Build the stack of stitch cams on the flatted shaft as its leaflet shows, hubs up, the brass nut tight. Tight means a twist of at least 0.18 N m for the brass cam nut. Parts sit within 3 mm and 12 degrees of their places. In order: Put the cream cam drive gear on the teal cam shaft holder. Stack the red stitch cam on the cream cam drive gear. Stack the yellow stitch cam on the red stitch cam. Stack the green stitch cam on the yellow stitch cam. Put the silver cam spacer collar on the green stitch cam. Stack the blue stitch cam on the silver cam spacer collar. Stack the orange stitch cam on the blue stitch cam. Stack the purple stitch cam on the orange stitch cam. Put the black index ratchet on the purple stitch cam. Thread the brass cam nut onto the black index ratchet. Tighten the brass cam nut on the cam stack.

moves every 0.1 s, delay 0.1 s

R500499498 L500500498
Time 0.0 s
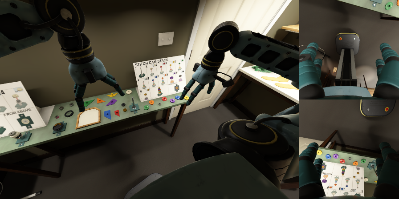C547 R549574325500600500414500448111t519434631i519566631m481566631r481434631e609536281 L456559306500600500585500552112t519566631i519434631m481434631r481566631e408518248

B503499496
B510498486
B519496472
R499501502 L499500502 B528494458
B536491446
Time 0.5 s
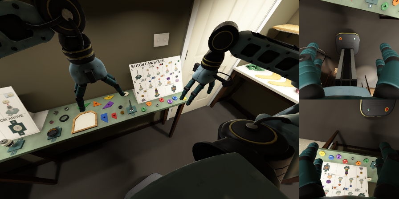C547 R549574325500600500414500448111t519434631i519566631m481566631r481434631e609536283 L456559307500600500586500552112t519566631i519434631m481434631r481566631e408518250

B543489436
B548488429
B550487425
B551487424
B550487426
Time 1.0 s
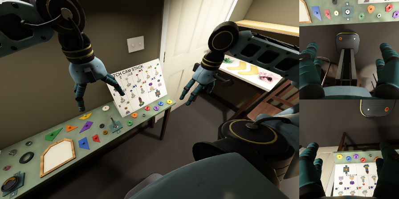C547 R549574325500600499414500448111t519434631i519566631m481566631r481434631e609536281 L457559306500600500585500552112t519566631i519434631m481434631r481566631e409518243

B547488430
B542489437
B536491447
B528493459
B518496473
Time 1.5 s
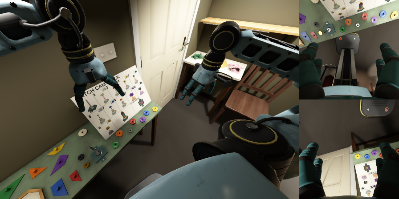C547 R549574324500600499414500448111t519434631i519566631m481566631r481434631e610536279 L457559306500600499586500552112t519566631i519434631m481434631r481566631e408517247

B508498487
hold
hold
hold
hold
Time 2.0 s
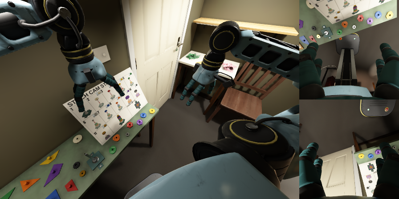C547 R549574325500600500414500448111t519434631i519566631m481566631r481434631e609536282 L456558306500600500586500552112t519566631i519434631m481434631r481566631e408518249

hold
hold
hold
hold
L496509488500496500500t500490500i500510500m500510500r500490500
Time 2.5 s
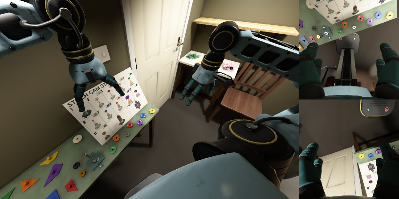C547 R549574325500600500414500448111t519434631i519566631m481566631r481434631e609536281 L456559306500600500586500552112t519566631i519434631m481434631r481566631e408518248

L491520479500490500500t500488500i500512500m500512500r500488500
L486530469500478500500t500489500i500512500m500512500r500488500
L483535463500466500500t500489500i500511500m500511500r500489500
L483537460500457500500t500489500i500511500m500511500r500489500
L483537459500453500500t500489500i500511500m500511500r500489500
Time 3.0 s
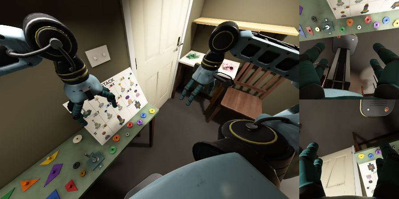C547 R549574325500600499414500448111t519434631i519566631m481566631r481434631e609536281 L452570295500600501564500577083t519549631i519450631m481450631r481550631e398520240

L482537462500452500500t500489500i500511500m500511500r500489500
L478537465499452499500t500498500i500503500m500503500r500497500e477504469
L472537472499453499500t500490499i500516499m500516499r500484499
L466536479499453499500t500499500i500502500m500502500r500498500
L461533488499453500500t500488499i500516498m500516498r500484498
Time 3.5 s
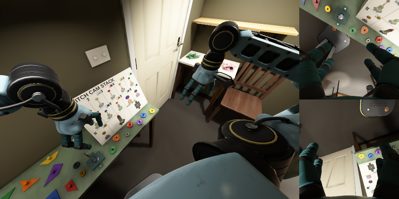C547 R549574325500600499414500448111t519434631i519566631m481566631r481434631e609536281 L442586282500600501501499600056t519537631i519464631m481464631r481536631e388522228

L457530497499452500500t500501500i500498500m500498500r500502500
L454526505500452500500
L453524510500452501500t500505500
L452522513500453501500i500496500m500496500
L452521515500453501500r500502500e496507495
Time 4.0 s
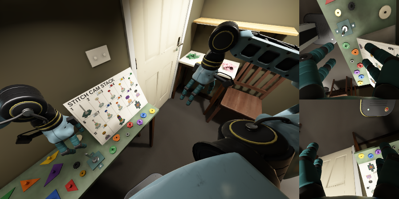C547 R549574325500600500414500448111t519434631i519566631m481566631r481434631e610536281 L423597284501600500437501578058t519538631i519463631m481463631r481537631e383528221

L451521516500453501500
L451521516500452501500
L451521516501452501500
L452522516501452501500
L455525517501453501500
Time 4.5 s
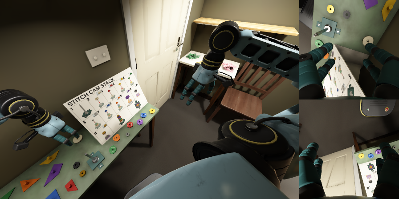C547 R549574325500600500414500448111t519434631i519566631m481566631r481434631e610536281 L403606291501600500402501520060t519538631i519462631m481462631r481538631e382532220

L459530517500453501500
L465538518500453501500e504515520
L473546519501455501500e506518525
L483557520501465501500
L492564520501478501500
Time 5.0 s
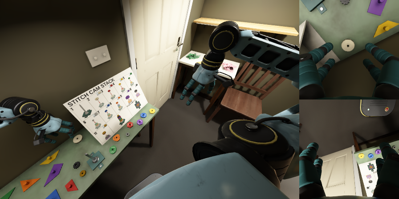C547 R549574325500600500414500448111t519434631i519566631m481566631r481434631e610536281 L390623299501600499410500457060t519538631i519462631m481462631r481538631e383539229

L498559517501489501500
L501548513
L502529508
hold
hold
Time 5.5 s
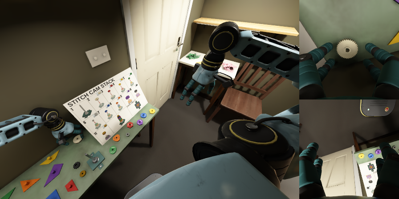C547 R549574325500600500414500448111t519434631i519566631m481566631r481434631e610536281 L389641304500600499415499448060t519538631i519462631m481462631r481538631e387550237

hold
hold
hold
L501508499501501500500t500495500i500505500m500505500r500495500
L502515498
L502518498t500495500i500505500m500505500r500495500
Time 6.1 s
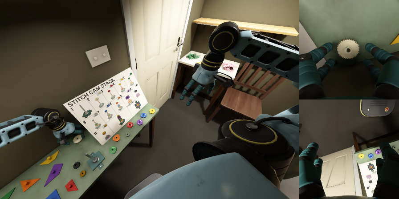C547 R549574325500600500414500448111t519434631i519566631m481566631r481434631e610536281 L389642305500600500414500449056t519536631i519464631m481463631r481536631e387551237

L501515499t500495500i500505500m500505500r500495500
L500509499t500495500i500505500m500505500r500495500
L500504499t500495500i500505500m500505500r500495500
Lt500495500i500505500m500505500r500495500
Lt500495500i500505500m500505500r500495500
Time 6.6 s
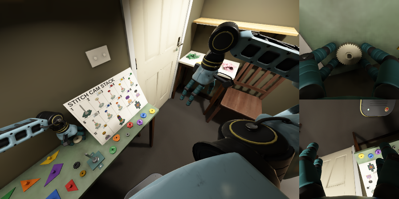C547 R549574325500600500414500448111t519434631i519566631m481566631r481434631e609536281 L389647305500600501414500449044t519529631i519468631m481470631r481531631e388553238

Lt500495500i500505500m500505500r500495500
Lt500495500i500505500m500505500r500494500
Lt500498500i500505500m500502500
Lt500501500i500505500m500501500r500494500
Lt500501500i500505500r500494500
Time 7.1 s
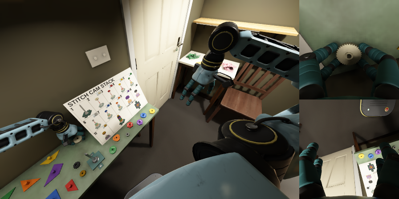C547 R549575325500600500414500448111t519434631i519566631m481566631r481434631e609536281 L389647305500600500414500449037t519525631i519472631m481473631r481526631e388553239

Li500505500
Li500505500r500499500
Li500506500
Lt500492498i500512497m500513497r500487496
Lt500484495i500524492m500525492r500474491
Lt500478491i500533485m500533485r500465484
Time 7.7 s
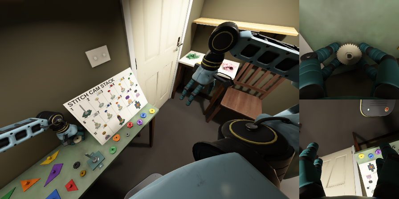C547 R549575325500600500414500448111t519434631i519566631m481566631r481434631e609536281 L390647305500600501414500449033t519524631i519475631m481475631r481524631e387553238

L499503498500500500500t500480492i500533485m500531486r500469486
L498498498i500532486
L499490498
L499481498500502500500t499482494
L500472498500504500500
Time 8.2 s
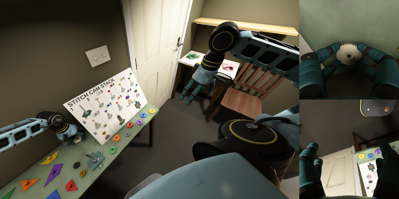C547 R549574325500600499414500448111t519434631i519566631m481566631r481434631e610536281 L390645304500600500414500449029t520522629i519476631m481477631r481521630e387551237

L501469498500508500500
L501467497500512500500
L503468496500516500500
L506468494500519500500
L511468490500522500500
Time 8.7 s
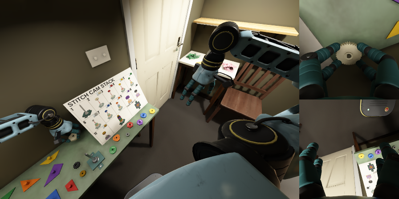C547 R549574325500600500414500448111t519434631i519566631m481566631r481434631e610536281 L390633304500600501407500462030t520522630i519476631m481477631r481521630e385545233

L518469485500525500500
L528471477499529500500e495479483
L539474469499535500500
L544475465499537500500
L544476465499537500500
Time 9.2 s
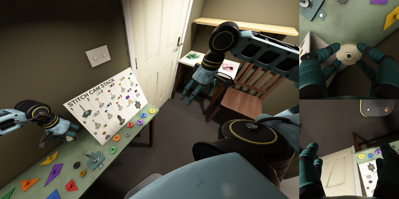C547 R549574325500600499414500448111t519434631i519566631m481566631r481434631e610536281 L401621296500600501400500502030t520522630i519476631m481477631r481521630e382536225

L539476469499534500500
L534477473499531500500
L532482474499529499500
L536490472499529499500
L536498472499525499500
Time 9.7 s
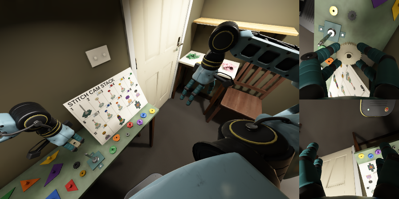C547 R549574325500600499414500448111t519434631i519566631m481566631r481434631e610536281 L416611284500600501412499547030t520522630i519476631m481477631r481521630e381532220

L532502475500517500500
L523503482500509500500e502496502
L513502489
hold
hold
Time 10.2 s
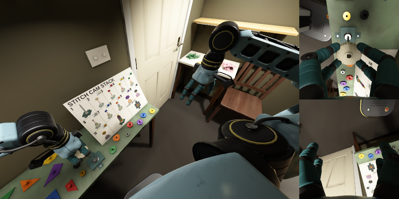C547 R549574325500600499414500448111t519434631i519566631m481566631r481434631e609536281 L426612277499600501422499563030t520522630i519476631m481477631r481521630e382531220

Lt499483494i501532486m501530486r501471487
hold
Li501532486m501530486r501471487
Li501531486m501530486r501471487
L500499498i501531486m501530486r501471487
Li501531486m501530486r501471487
Li501531486m501530486r501471487
Li501532486m501530486r501471487
Li501532486m501530486r501471487
Li502532486m502530486r502471487
Li502532486m502530486r502471487
L500501499t498483494i502532486m502530486r502471487
L500504500500501499500i502532486m502530486r502471487
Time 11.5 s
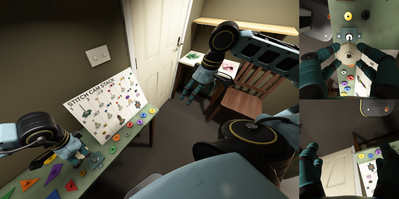C547 R549574325500600500414500448111t519434631i519566631m481566631r481434631e609536281 L426612276500600501422499563030t519522630i519476631m481477631r481522630e382531220

L501508501499502499500i502532486m502530486r502471487
L500512501i502531486m502530486r502471487
L500514500500502500500i502531486m502530486r502471487
L500515499i502532486m502530486r502471487
L500515498i502532486m502530486r502471487
